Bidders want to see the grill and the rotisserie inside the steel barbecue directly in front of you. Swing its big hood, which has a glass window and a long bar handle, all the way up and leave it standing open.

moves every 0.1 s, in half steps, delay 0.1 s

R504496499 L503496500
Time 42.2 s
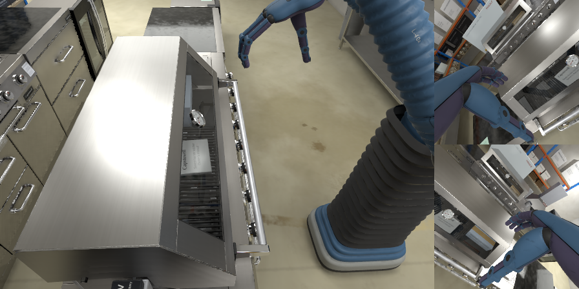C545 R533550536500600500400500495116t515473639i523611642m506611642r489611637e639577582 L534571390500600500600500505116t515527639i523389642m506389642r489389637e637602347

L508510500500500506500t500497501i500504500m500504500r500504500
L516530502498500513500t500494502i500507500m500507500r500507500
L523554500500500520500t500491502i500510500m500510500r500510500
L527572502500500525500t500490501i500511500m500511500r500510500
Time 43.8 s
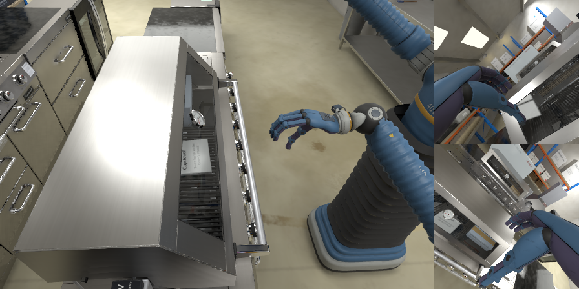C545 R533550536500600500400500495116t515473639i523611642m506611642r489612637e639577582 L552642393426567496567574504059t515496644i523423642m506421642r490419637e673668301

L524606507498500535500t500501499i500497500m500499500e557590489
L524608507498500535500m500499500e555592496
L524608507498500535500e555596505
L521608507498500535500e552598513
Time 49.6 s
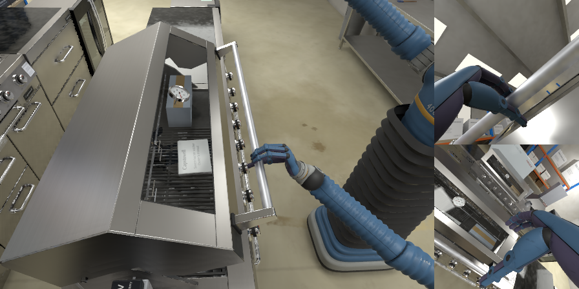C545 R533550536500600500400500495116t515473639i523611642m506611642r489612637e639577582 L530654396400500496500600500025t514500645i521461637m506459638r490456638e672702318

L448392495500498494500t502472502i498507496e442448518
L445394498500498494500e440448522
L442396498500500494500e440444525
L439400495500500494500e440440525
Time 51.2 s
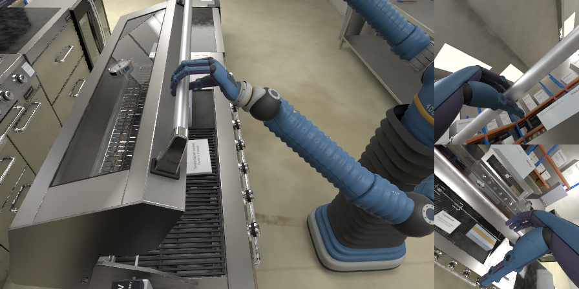C545 R533550536500600500400500495116t515473639i523611642m506611642r489612637e639577582 L472587393402518495518598501013t516488647i524459639m506460638r490456638e629648349

Re494500491 L424444499500500494500t500483500i495512494m500502500r500501500e456422598
Re496500487 L432450499500500494500e459428607
L448460501t501480500i495509495r500505497e466438608
L460466502e472442609
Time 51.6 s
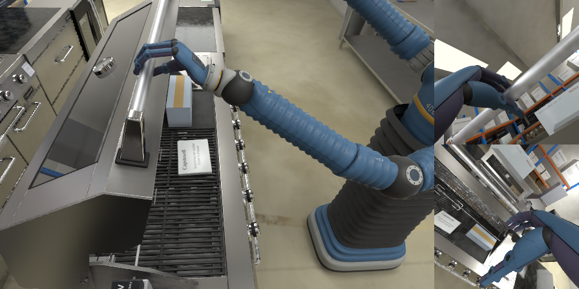C545 R532551537500600500400500495116t515473639i523611642m506611642r489612637e640576583 L453578392403523495523597502014t516489647i525459640m506460638r490456638e621633369

L473470501499500499500e477448606
L486476500500500497500i497511493r501505498e485452599
L501482501e493466568
L517488503
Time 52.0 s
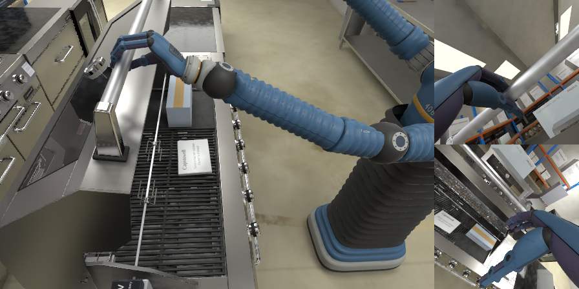C545 R532550537500600500400500495116t515473639i523611642m506611642r489612637e640576583 L444575392403524495524597501014t514488646i523457640m506460639r489456638e618623386

L523490503500500500500
hold
L523494506t500484501i496510495r500504498
L523492506t500494500i498504498m500500499r500502499
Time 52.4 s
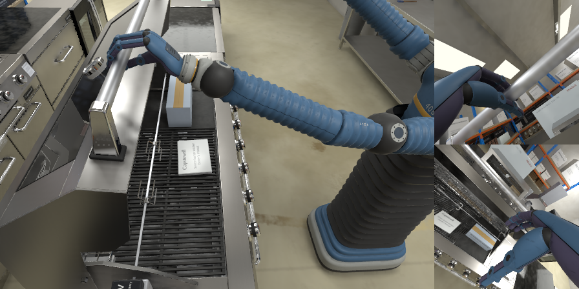C545 R533550537500600500400500495116t515473639i523611642m506611642r489612637e640576583 L444575391403525495525597501014t515488646i524457640m506460639r490456638e618622387

L521490505t500501501i501500500m500499500r500499500
L521488505t500502501i501500500
Lt501498500i500499499m500499500r500499500
L521494502t501498497r500499499
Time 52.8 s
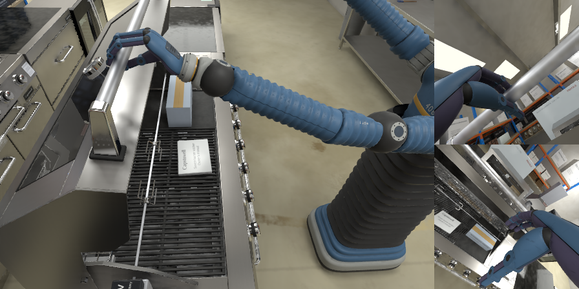C545 R533550537500600500400500495116t515473639i523611642m506611642r489612637e640576583 L444573392403524495524597501020t514492647i525456641m506458640r490454639e618621388

L518496499t500502498i500498499m500498499r500498499
L518492499t501508499i500492500m500492500r500491500
L520490500t501519498i499484500m500481501r501491499
L520492500t502524496i499478501m500474501r501484498
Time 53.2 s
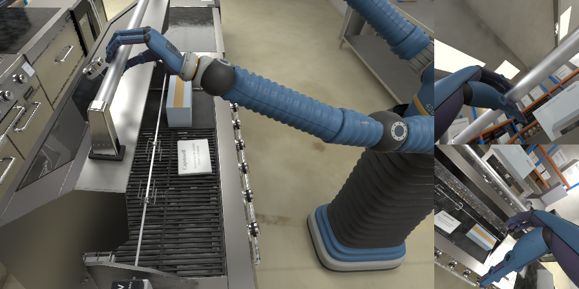C545 R533550537500600500400500495116t515473639i523611642m506611642r489612637e640576583 L444573392403524496524597501035t514500644i525449640m506450641r489448639e618621387

L518498499i497474500m499480499r501480498
L523498497t500509498i498482500m499484500r500484498
L528494495t499502500i499490501m500491501r499488500
L535490493i501495501m500492501r499492501
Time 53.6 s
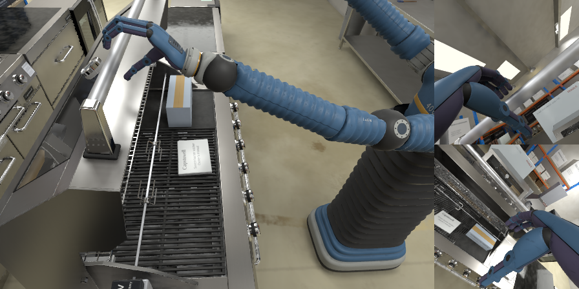C545 R533550537500600500400500495116t515473639i523611642m506611642r489612637e640576582 L446571392403524495524597501083t516521641i522421641m505424641r490426636e619622382

L555480496t500499500m501494501r499492501
L576476501t500498500r500493500
L595478503i500499500r500496500
L603482506t500497500
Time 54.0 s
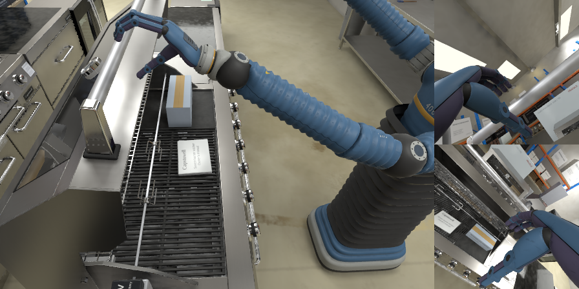C545 R533550536500600500400500495116t515473639i523611642m506611642r489612637e640576583 L458568392403524495524597501087t515520641i523418642m506417642r489417637e625627359

L606492506t500499500
L600498506t500497500e539526420
L585504504t500498500e533518437
L566500502t500496500
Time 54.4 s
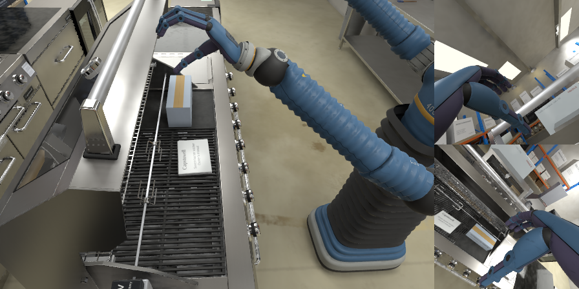C545 R533550537500600500400500495116t515473639i523611642m506611642r489612637e640576582 L480568394403524495524597501085t515517641i523417642m506417642r489416637e634632339

L537500500
R503496503
L501494501t499502502
Lt500497502
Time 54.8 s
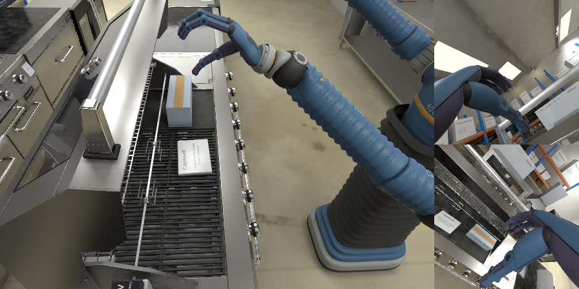C545 R533550536500600500400500495116t515473639i523611642m506611642r489612637e640576582 L486569394403524495524597501082t515514641i523417642m506417642r489416637e636633336

Lt500495499
R506496500 L504494499t500494498
L506492500t500495499
R504496499 Lt500496500
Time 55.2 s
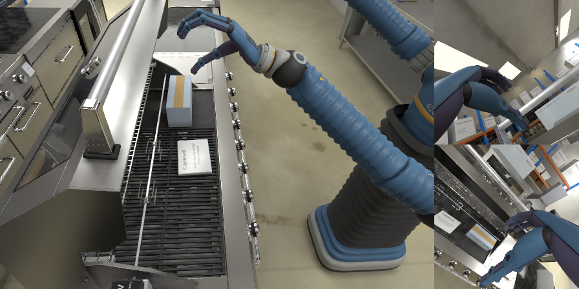C545 R533550537500600500400500495116t515473639i523611642m506611642r489612637e640576582 L486569394403525495524597501078t515510641i523417642m506417642r489416637e636633336

Lt500497500
Lt500497500
Lt500497501
Lt500498500
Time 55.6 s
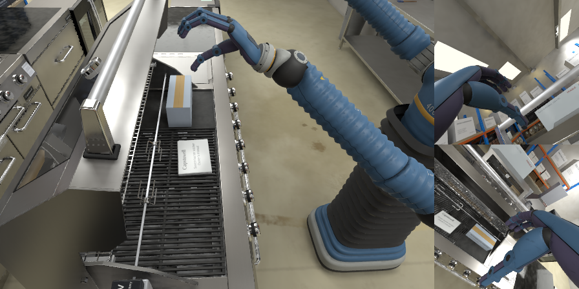C545 R533550537500600500400500495116t515473639i523611642m506611642r489612637e640576582 L486568394403524495524597501072t515505642i523417642m506417642r489416637e636633336

Lt500498500
Lt500497500
Lt499498500
Lt499499500
hold
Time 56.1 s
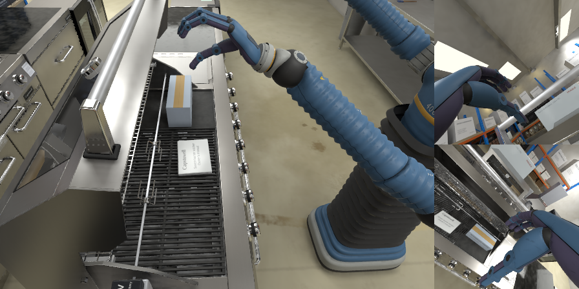C545 R533550537500600500400500495116t515473639i523611642m506611642r489612637e640576582 L486568394403524495524597501068t515500643i523417642m506417642r489416637e636633336

hold
hold
hold
hold
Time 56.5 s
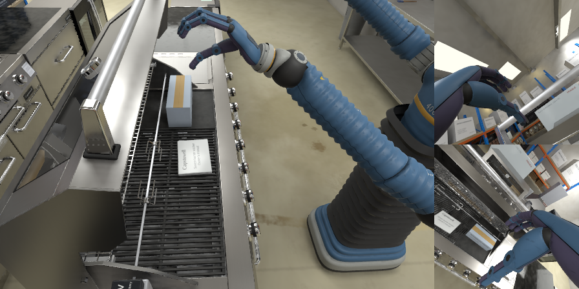C545 R533550537500600500400500495116t515473639i523611642m506611642r489612637e640576582 L486568394403524495524597501068t515500643i523417642m506417642r489416637e636633336

hold
hold
hold
hold
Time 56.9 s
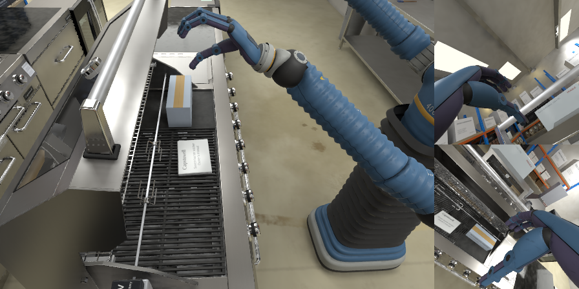C545 R533550537500600500400500495116t515473639i523611642m506611642r489612637e640576582 L486568394403524495524597501068t515500643i523417642m506417642r489416637e636633336

done
